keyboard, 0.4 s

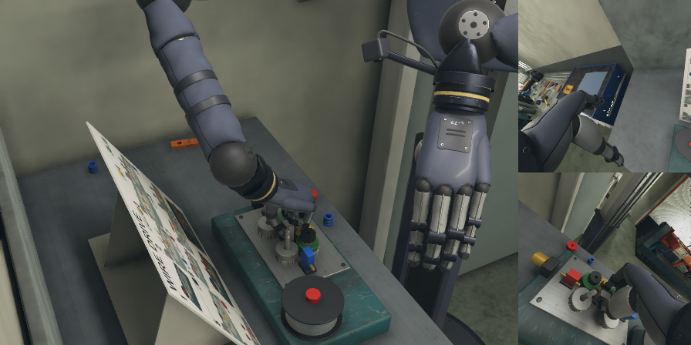R 54 777 822, 2 100 1, 90 -2 44, 2, tips 16 35 124, 16 59 125, 7 45 63, -10 43 56, -22 42 51. L 194 500 539, 0 100 0, 26 0 97, 96, tips 15 12 123, 21 -106 124, 4 -106 125, -13 -107 122, -28 -104 102. Camera 1739, 0 62 78, 100 0 0

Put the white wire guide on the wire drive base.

R> z4 thumb -2 -19 5 index -3 17 5
